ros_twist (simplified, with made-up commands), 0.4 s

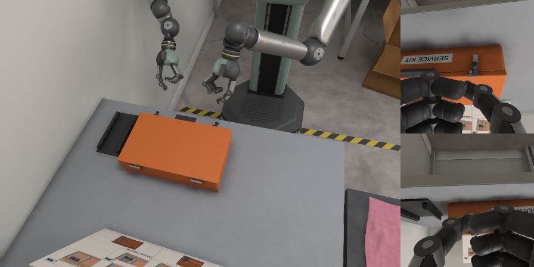R 524 -380 80, 76 7 -65, -9 100 0, 0, tips 0 0 145, 23 11 108, 0 11 109, -23 11 109. L 601 -126 149, 55 -12 -83, 20 98 -1, 0, tips 0 0 145, 23 -11 108, 0 -11 108, -23 -11 108. Base. Camera 1217 58 896, -51 -23 -83, -29 95 -9

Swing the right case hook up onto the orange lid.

right_twist: {linear: {x: -0.004, y: 0.000, z: 0.003}, angular: {x: 0.00, y: 0.00, z: 0.00}}
right_gripper: {position: 0.000}
right_thumb: {thumb_x: 0.000, thumb_y: 0.000, thumb_z: 0.000}
right_index: {index_x: 0.000, index_y: 0.000, index_z: 0.000}
right_middle: {middle_x: 0.000, middle_y: 0.000, middle_z: 0.000}
right_ring: {ring_x: 0.000, ring_y: 0.000, ring_z: 0.000}
left_twist: {linear: {x: -0.004, y: 0.000, z: 0.003}, angular: {x: 0.00, y: 0.00, z: 0.00}}
left_gripper: {position: 0.000}
left_thumb: {thumb_x: 0.000, thumb_y: 0.000, thumb_z: 0.000}
left_index: {index_x: 0.000, index_y: 0.000, index_z: 0.000}
left_middle: {middle_x: 0.000, middle_y: 0.000, middle_z: 0.000}
left_ring: {ring_x: 0.000, ring_y: 0.000, ring_z: 0.000}
cmd_vel: {linear: {x: 0.002, y: 0.000}, angular: {z: -0.001}}
